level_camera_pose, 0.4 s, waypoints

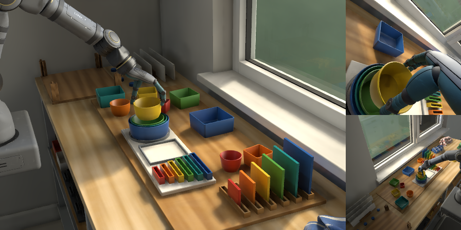R -99 514 1311, 1 100 0, 99 -1 -13, 81, tips 13 -9 104, 18 84 105, 3 84 105. Base. Camera 651, -2 39 92, 100 4 0
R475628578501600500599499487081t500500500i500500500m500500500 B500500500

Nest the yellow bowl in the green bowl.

R475631578499600496599500487066t500514503i500492501m500494500
